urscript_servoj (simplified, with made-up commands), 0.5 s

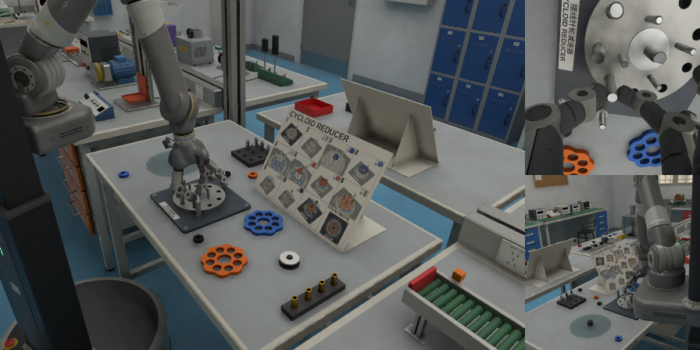R joints 60 34 -6 129 24 19 -88, 249 -373 80, 9 -2 -100, 98 -16 9, 8, tips 0 -17 175, 30 95 177, 0 14 178, -30 95 176. Torso joints 834. Base. Camera -510 -1119 722, 73 48 -48, 56 -83 2
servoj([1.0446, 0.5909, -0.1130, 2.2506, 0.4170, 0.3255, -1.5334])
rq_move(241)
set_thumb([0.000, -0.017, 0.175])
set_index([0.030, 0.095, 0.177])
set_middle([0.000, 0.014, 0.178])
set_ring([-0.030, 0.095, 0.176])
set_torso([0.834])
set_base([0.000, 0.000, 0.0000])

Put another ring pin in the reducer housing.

servoj([1.0597, 0.6117, -0.0948, 2.2469, 0.4307, 0.3017, -1.5380])
rq_move(255)
set_thumb([0.000, -0.014, 0.174])
set_index([0.030, 0.095, 0.176])
set_middle([0.000, 0.010, 0.176])
set_base([0.000, 0.000, 0.0002])
